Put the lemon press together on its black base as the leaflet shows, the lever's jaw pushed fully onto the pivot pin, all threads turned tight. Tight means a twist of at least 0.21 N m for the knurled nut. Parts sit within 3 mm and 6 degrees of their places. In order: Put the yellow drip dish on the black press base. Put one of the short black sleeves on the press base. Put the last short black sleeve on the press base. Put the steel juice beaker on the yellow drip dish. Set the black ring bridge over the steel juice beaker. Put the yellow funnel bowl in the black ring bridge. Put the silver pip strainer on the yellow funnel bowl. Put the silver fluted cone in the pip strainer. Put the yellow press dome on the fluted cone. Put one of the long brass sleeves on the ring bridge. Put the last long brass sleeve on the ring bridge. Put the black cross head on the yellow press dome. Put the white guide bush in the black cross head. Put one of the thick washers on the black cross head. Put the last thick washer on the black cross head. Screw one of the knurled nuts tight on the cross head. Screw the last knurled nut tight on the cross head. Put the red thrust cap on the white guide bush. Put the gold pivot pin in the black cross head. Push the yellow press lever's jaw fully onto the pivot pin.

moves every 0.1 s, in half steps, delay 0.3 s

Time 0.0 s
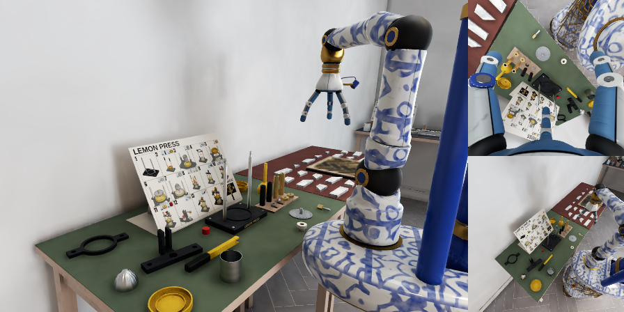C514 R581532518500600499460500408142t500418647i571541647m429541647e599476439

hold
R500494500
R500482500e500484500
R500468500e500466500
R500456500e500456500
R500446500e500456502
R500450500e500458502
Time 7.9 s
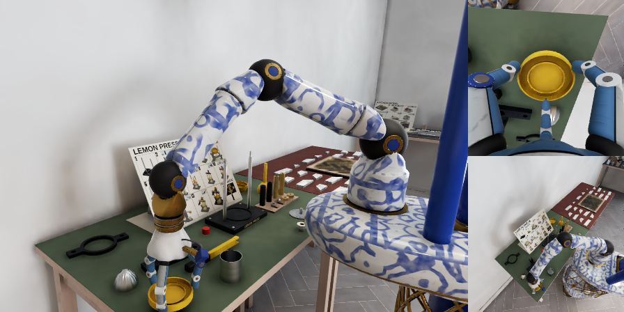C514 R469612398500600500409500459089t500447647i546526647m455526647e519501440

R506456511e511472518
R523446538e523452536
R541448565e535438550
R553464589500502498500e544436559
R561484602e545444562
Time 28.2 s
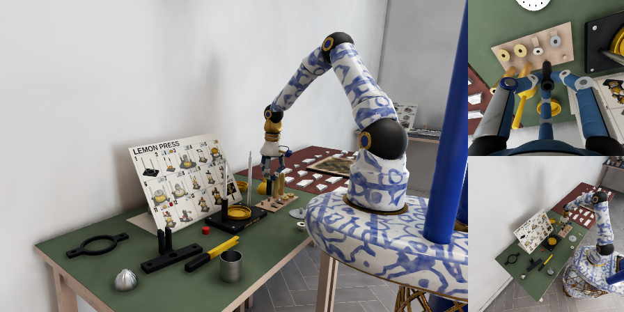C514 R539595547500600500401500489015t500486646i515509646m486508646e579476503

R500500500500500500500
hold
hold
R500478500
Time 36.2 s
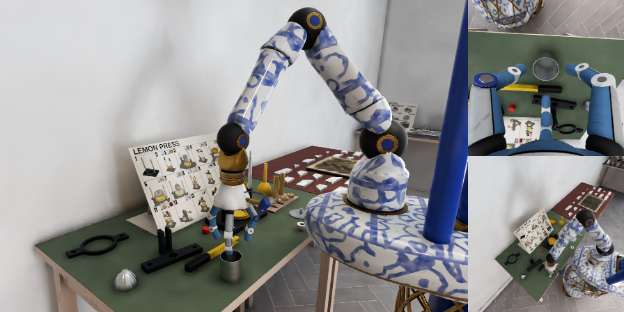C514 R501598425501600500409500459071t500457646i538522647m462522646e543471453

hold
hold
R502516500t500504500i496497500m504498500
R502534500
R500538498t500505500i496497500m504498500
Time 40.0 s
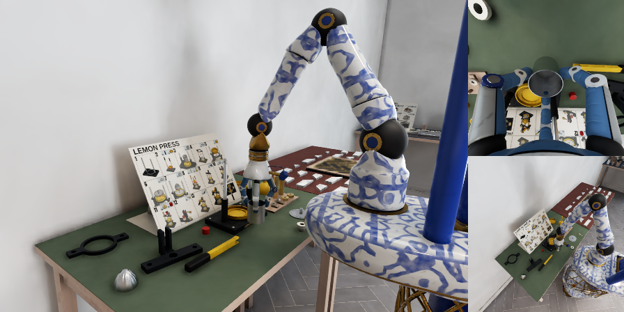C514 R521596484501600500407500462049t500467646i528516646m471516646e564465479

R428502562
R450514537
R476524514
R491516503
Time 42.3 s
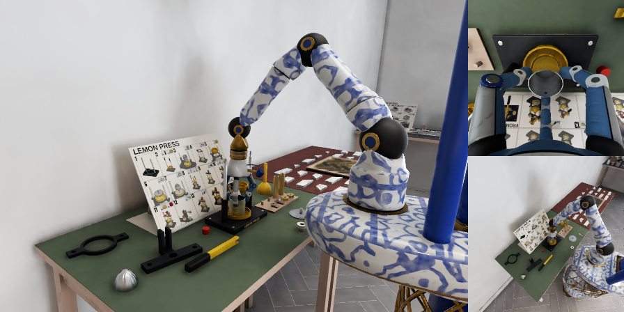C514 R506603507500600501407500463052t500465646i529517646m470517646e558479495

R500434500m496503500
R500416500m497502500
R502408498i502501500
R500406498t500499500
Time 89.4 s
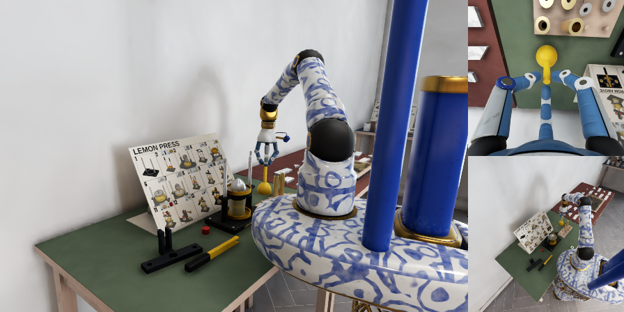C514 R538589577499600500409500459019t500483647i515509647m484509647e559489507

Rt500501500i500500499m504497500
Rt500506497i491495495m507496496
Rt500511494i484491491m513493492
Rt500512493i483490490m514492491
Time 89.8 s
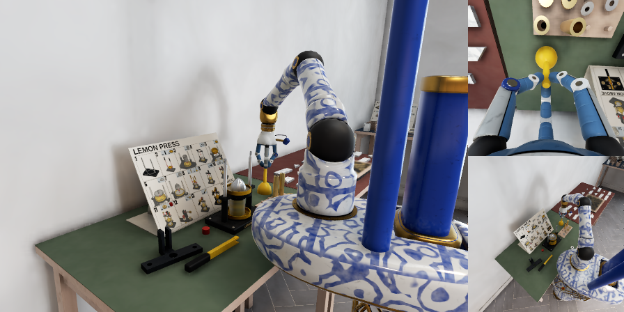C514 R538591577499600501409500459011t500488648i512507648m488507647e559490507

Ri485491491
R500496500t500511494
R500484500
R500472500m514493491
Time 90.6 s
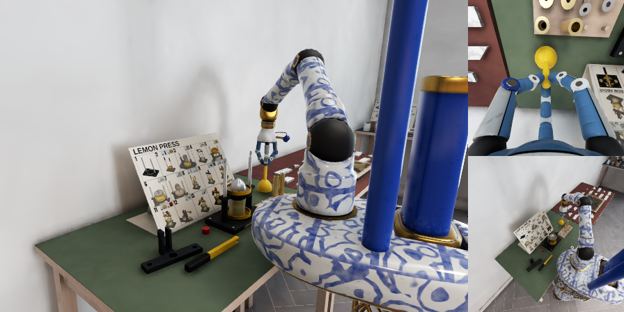C514 R538587577499600501409500459008t500489646i510507646m489506646e559489507

Ri480487486m519490487
hold
R500496498
R500478498
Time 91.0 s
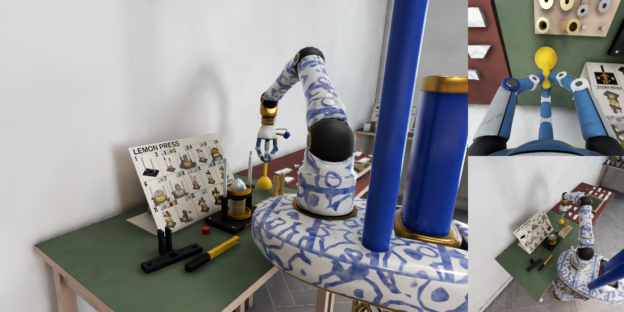C514 R538584577499600500409500459007t500489646i510506646m489506646e559487506

R500454500
R500426500
R500404500
R498388498
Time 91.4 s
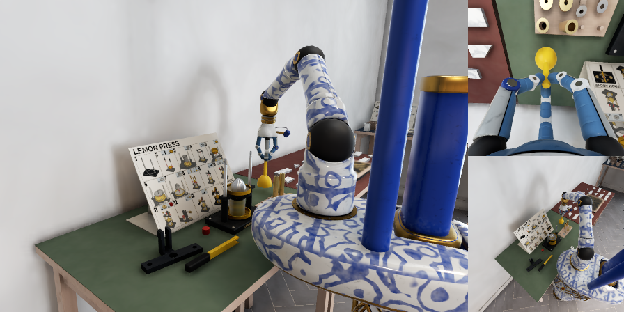C514 R538581577499600500409500459007t500489646i510506646m489506646e559486505

R497382495
R489384480t500515491i481487487m520491488
R482392459
R470414431498502498500
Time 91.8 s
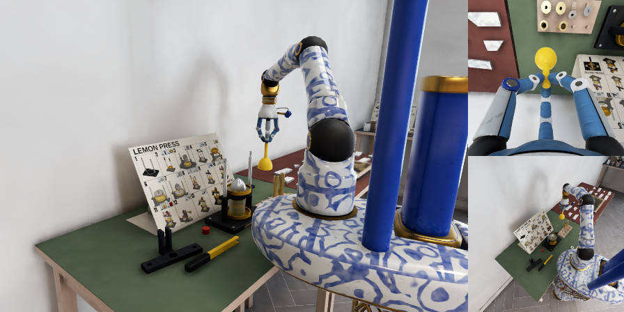C514 R537560577499600501409500459007t500489646i510506646m489506646e559480500

R461436411e499444429
R455454400498502500500
R453466394
R452470392
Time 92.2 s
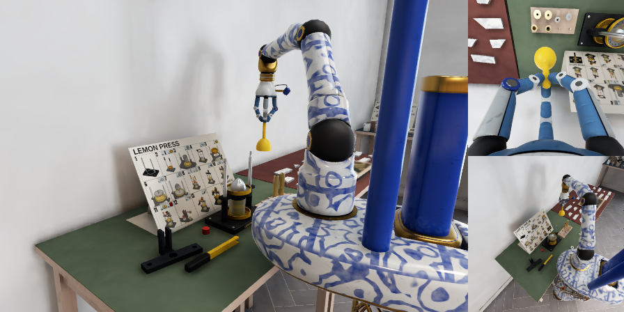C514 R532539566500600501408501460007t500489646i510506646m489506646e557470490

R452470392498502500500
R452470392
R452472392496502499500
R452478392
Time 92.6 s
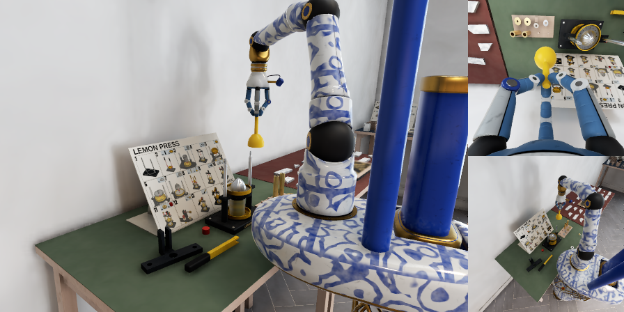C514 R522531543500600501408501461007t500489646i510506646m489506646e556459471

R453490394498502502500
R459530409498502502500
R470570431
R483592463
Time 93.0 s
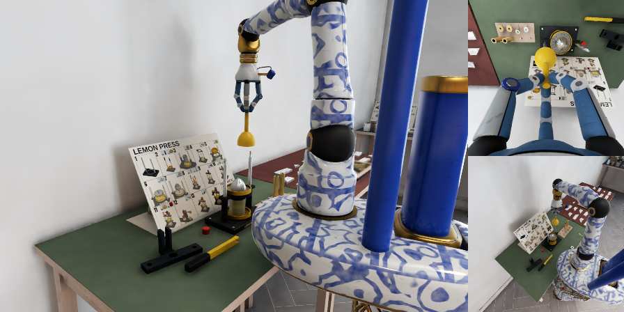C514 R512525520501600500408501462007t500489646i510506646m489506646e555453453

R494592487498500500500
R500572498
R500548500
R500522498
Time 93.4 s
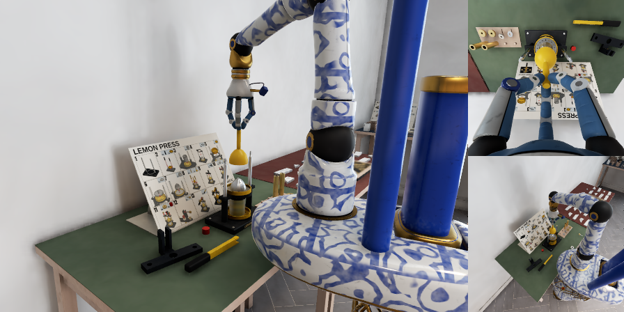C514 R506541507501600500407500463007t500489646i510506646m489506646e554452445

hold
hold
hold
hold
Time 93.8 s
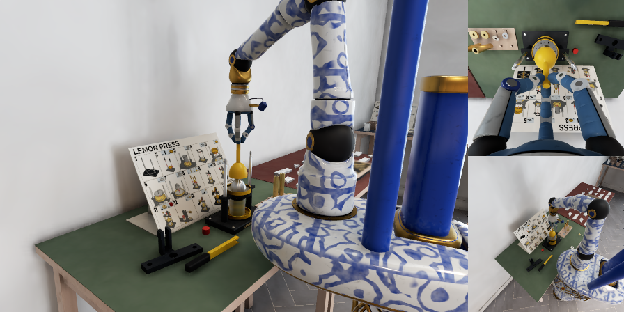C514 R506550507501600499407500463007t500489646i510506646m489506646e553453450

R503512505498500502500
R505526507
R503536505498502502500
R500538500
R500532500
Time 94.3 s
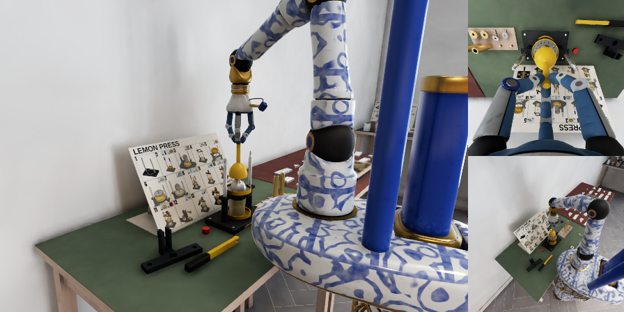C514 R506551507500600499407500463007t500489646i510506646m489506646e553453451

R500524500t500515492i481486487m520491487
R500520500
R500518500
hold
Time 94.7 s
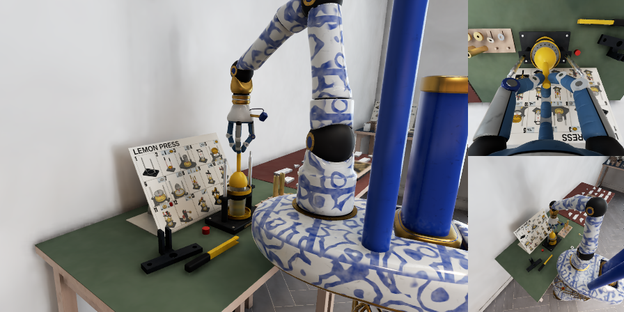C514 R507559508499600498407499463007t500489646i510506646m489506646e552454455

R500502500
hold
hold
Rt500511494i485489491m515493491
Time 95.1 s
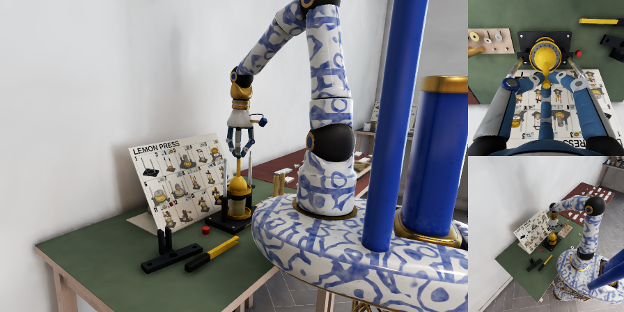C514 R507562508499600498407498463007t500489646i511506646m489506646e552454457

R500498500t500504498i495496497m505498497
Rt500499500i501500500m499500500
R500494500t500499500i501501500m499501500
R502478500t500499500i501501500m499501500
R505464505t500498499i501501499m499501499
R522460526500502500500t500494500i505503500m496502500
R541466551500504500500t500489500i510505500m490505500
R558490572500506498500t500486501i512507500m488507501
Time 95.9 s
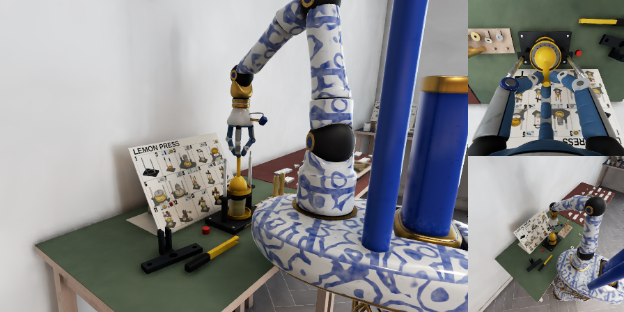C514 R507560508499600498407499463012t500487647i513507647m487508646e552454456

R568512583502508498500m491505501e517512549
R572522588502508500500t500495500i505503500
R574522588502508500500
R572522588502510498500
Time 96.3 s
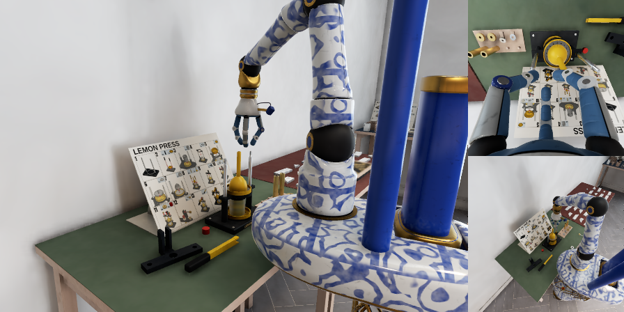C514 R515554518499600498406499466032t500476646i521512647m479512646e554454457

R570524587502510498500
R570532585502508498500
R567544581502508498500
R553568565
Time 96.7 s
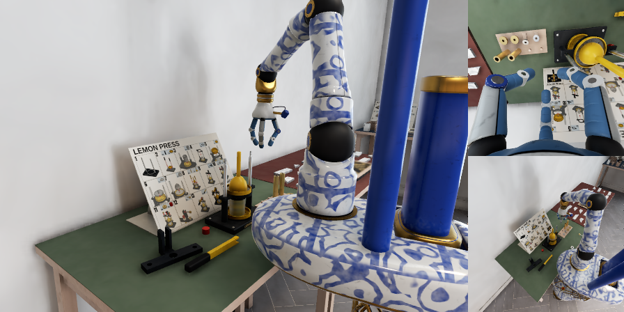C514 R531559537499600498404499472042t500471647i525515647m475515647e558458470

R537590548504504499500
R518596527
R507590509502502500500
R500570500
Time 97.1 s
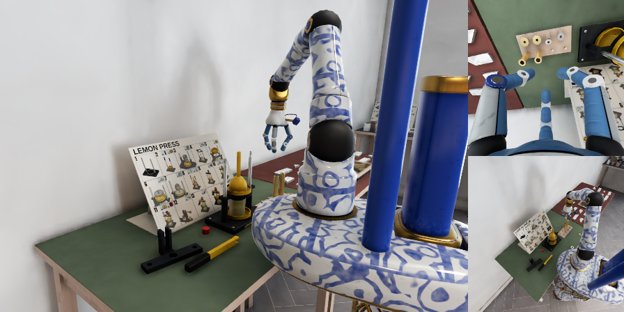C514 R545569553500600498403499478042t500471646i525515647m475515647e562467485

R498546498
R498522500
R498506500
hold
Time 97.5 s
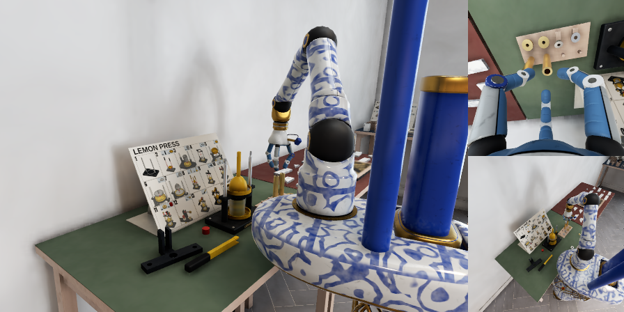C514 R548588557500600499402500479042t500471646i525515647m475515647e563474494

hold
hold
R498512500t500505500i496497500m505497500
R496524499
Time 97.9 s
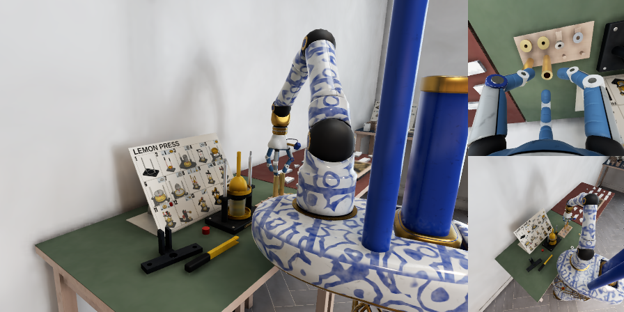C514 R547590557500600500402500479042t500471646i525515647m475515647e563476496

R496530499t500505500i496497500m505497500
R498528500t500505500i495498500m505497500
R500526500t500505500i495498500m505497500
R500520500t500505500i495498500m505497500
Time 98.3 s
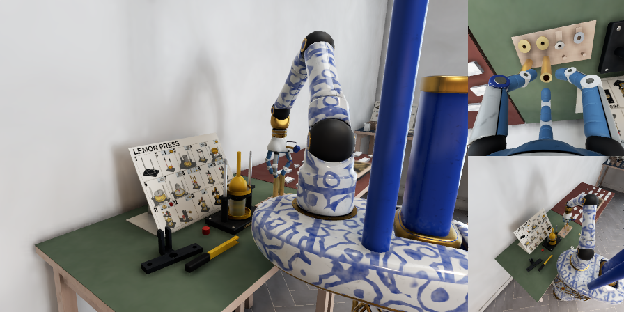C514 R547594557500600500402500479034t500475646i522513647m479512647e563477497

R500512500t500505500i495497500m505497500
Rt500505500i496497500m505497500
Rt500505500i495497500m505497500
Rt500502499i496498498m505497498
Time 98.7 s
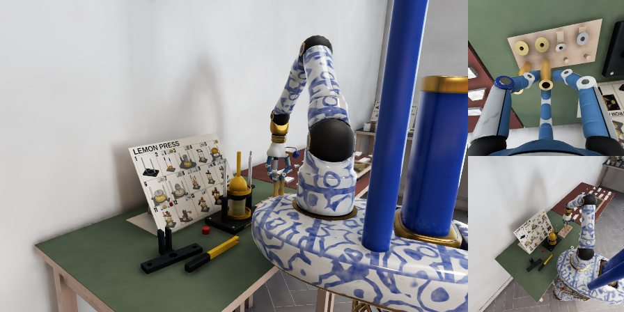C514 R547599557500600500402500479021t500481647i517510647m484509647e562480499

Rt500507496i490494494m511494493
Rt500512493i484491490m516491489
R500496500t500513493i483491490m517491489
R500482500t500512494m516492491
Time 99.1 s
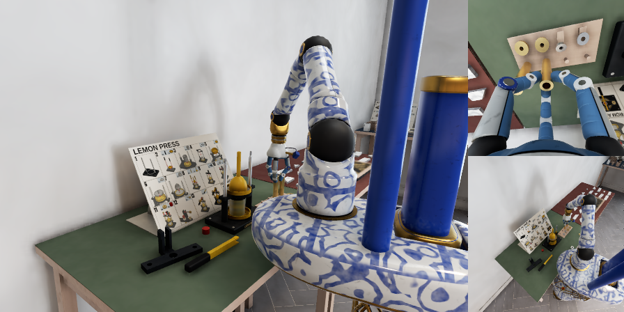C514 R547599557500600500402500479017t500483647i515509647m486508648e562480500

R500466500
R500460500
R500464500i484490490
R500478500
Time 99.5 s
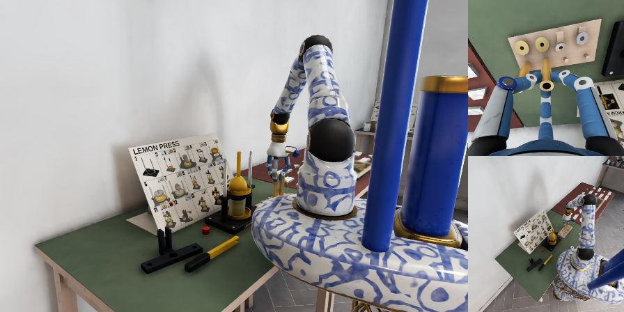C514 R547597557500600500402500479015t500485646i514509646m487507646e562479499

hold
hold
hold
R500478500
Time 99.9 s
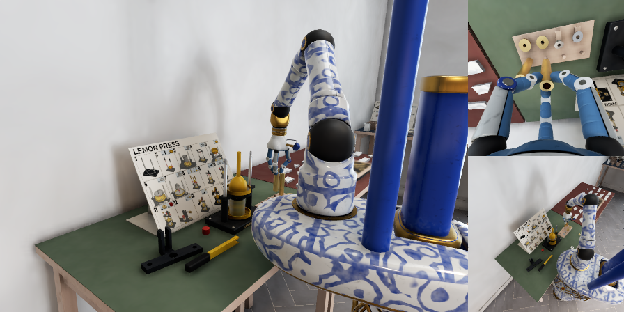C514 R547591557500600500402500479015t500485646i514508646m487507646e562476496

R500452498
R500422498
R500398500
R498384500
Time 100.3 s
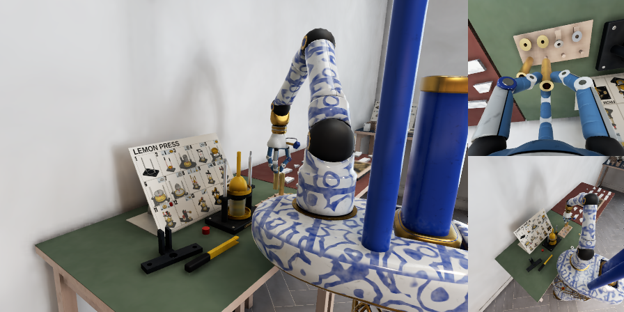C514 R547588557500600500402500479015t500485646i514508646m487507646e563475495

R497380495
R486380484500498500500
R473388468
R452412442498496500500
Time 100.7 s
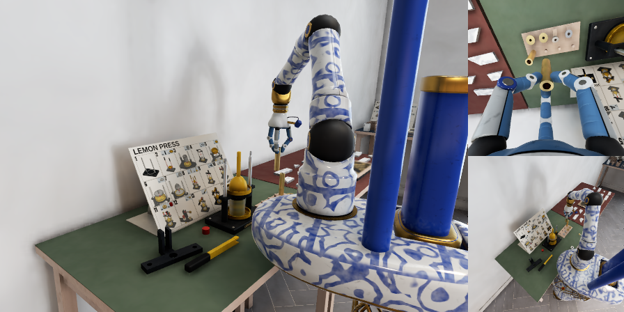C514 R546566557500600500402500479015t500485646i514508646m487507646e563468486

R437438422498494500500
R427460410498492500500
R423472405498492500500
R421478405496494499500m516494491
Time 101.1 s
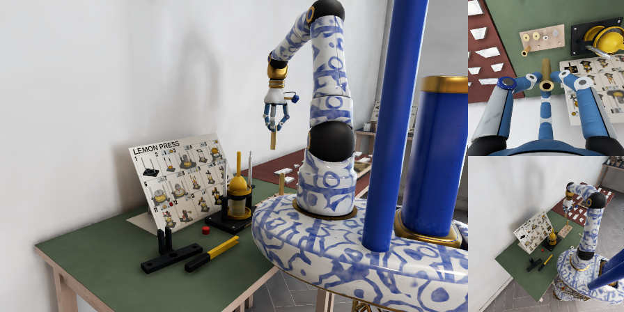C514 R539544547500600501403500477015t500485646i514508646m487507646e560460473

R423480405496494499500
R423478405498492500500
R422478403498492502500
R422478403498494502500
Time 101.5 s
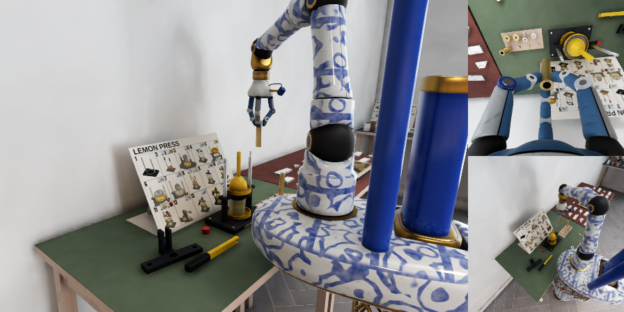C514 R522538527501600500404501472014t500485646i515508646m488506646e556454458

R423482407498494502500m516495491
R432498415498494500500
R442514428498494500500
R464528458
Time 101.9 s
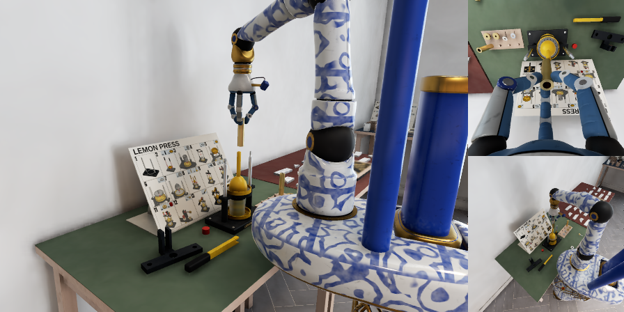C514 R506533507500600500406500467014t500485646i515508646m488506646e554452445

R486534484498498502500
R498524498m515495492
hold
hold
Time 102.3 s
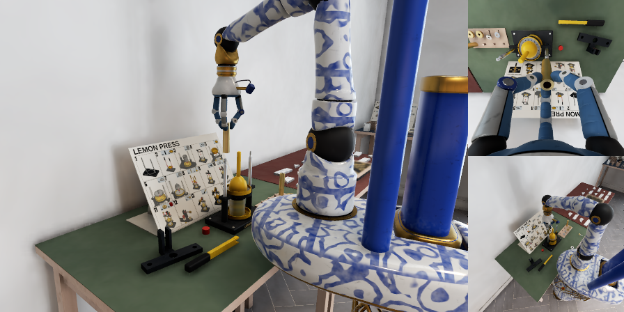C514 R495537494501600500407501464014t500485646i516508647m488506646e553452442

hold
hold
R500510502498500502500
R500522502
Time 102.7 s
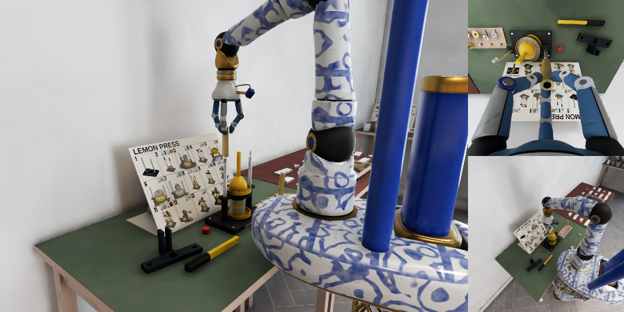C514 R495539494500600499407500463014t500485646i516508647m488506646e553452443

R499528504498500502500t501511495i482490490m515496493
R500530502
R500532500
R500536500
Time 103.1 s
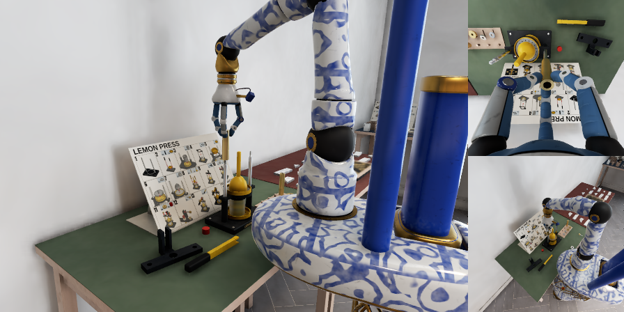C514 R495543494500600498407499463014t500485646i516508647m488506646e553452444

R500552500
R500568500e494508542
R500576500
R500574500
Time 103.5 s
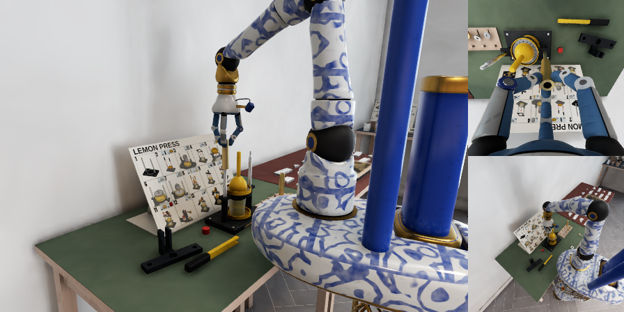C514 R495551495499600497407498463014t500485646i516509647m488507646e551453448

R500560498
R500542500
R500528500
R498520500
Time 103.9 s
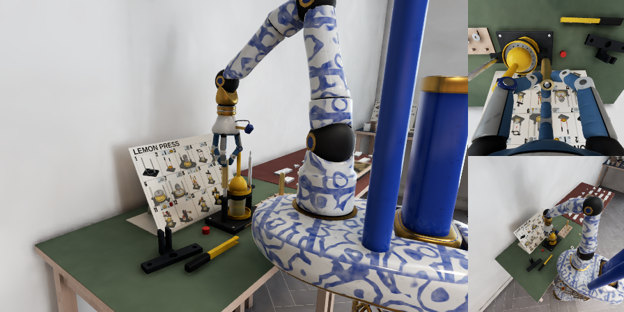C514 R495567495499600497407498463014t500485646i516508647m488507646e549455458

R500512500
Rt501510495i481491489
hold
hold
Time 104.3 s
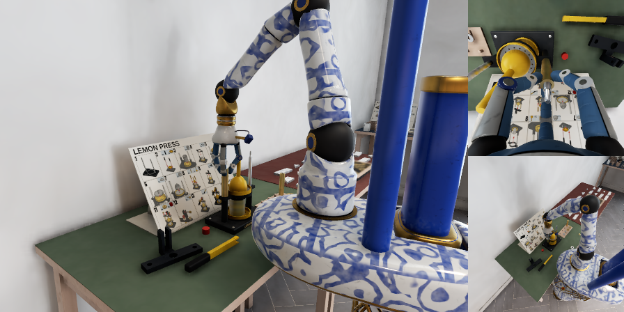C514 R495574495499600497407498463014t500485646i516508647m488507646e547457463

Rt501505498i490495496m507498497
R500500500t500500501i500499500m501500500
R500498500t500499500i501500500m499500500
R500494500t500499500i501501500m499501500
R500480500t500498499i501501499m498501499
R500460500t500498499i502501499m498502499
